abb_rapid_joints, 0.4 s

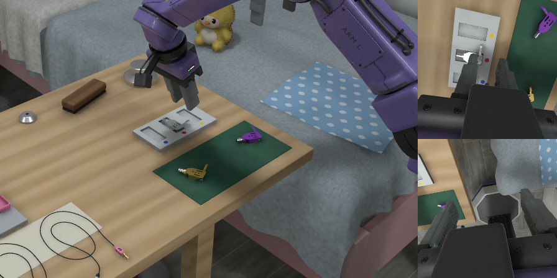R joints 118 4 67 61 91 105 -162, 563 6 198, 0 0 -100, 0 -100 0, 94. L joints 137 13 0 85 29 -64 -88, 563 257 87, 0 -33 -94, -100 -1 1, 29. Torso joints 629. Camera -255 1076 821, 55 -60 -58, -71 -70 5
T_ROB_R: MoveAbsJ [118.0,3.7,66.7,61.3,91.5,105.0,-162.3], vmax, fine, tool0;
T_ROB_R: g_MoveTo 94.0;
T_ROB_L: MoveAbsJ [137.1,13.2,0.0,85.3,29.0,-64.3,-87.6], vmax, fine, tool0;
T_ROB_L: g_MoveTo 29.5;
Set_torso [628.6];

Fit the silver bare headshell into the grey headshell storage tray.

T_ROB_R: MoveAbsJ [118.0,3.6,66.7,61.2,91.5,105.0,-162.4], vmax, fine, tool0;
T_ROB_L: MoveAbsJ [143.8,14.4,-1.7,90.5,28.1,-66.2,-86.9], vmax, fine, tool0;
